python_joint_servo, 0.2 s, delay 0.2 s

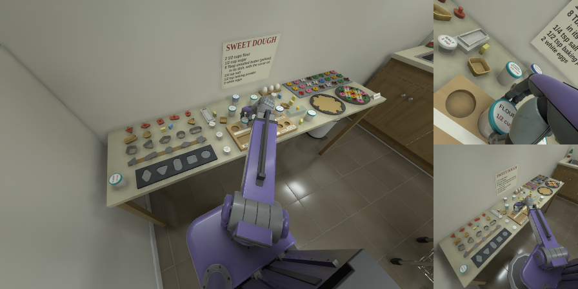R joints 42 93 29 25 -64 -44, 541 -331 73, 0 0 -100, 100 -5 0, 50, tips 15 14 122, 24 79 123, 6 77 123, -8 29 65, -17 30 58. Torso joints 611. Base. Camera 21 136 722, 53 -27 -80, -45 -89 0
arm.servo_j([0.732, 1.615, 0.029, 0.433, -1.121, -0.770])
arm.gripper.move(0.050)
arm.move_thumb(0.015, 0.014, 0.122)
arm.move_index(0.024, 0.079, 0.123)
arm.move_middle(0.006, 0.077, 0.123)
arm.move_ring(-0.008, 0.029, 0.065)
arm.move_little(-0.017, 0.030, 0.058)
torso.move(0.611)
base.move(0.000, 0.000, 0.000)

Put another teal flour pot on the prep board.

arm.servo_j([0.729, 1.615, 0.028, 0.423, -1.112, -0.749])
arm.gripper.move(0.052)
arm.move_thumb(0.014, 0.013, 0.122)
arm.move_index(0.024, 0.080, 0.123)
arm.move_middle(0.006, 0.078, 0.124)
arm.move_ring(-0.008, 0.029, 0.064)
arm.move_little(-0.017, 0.031, 0.058)
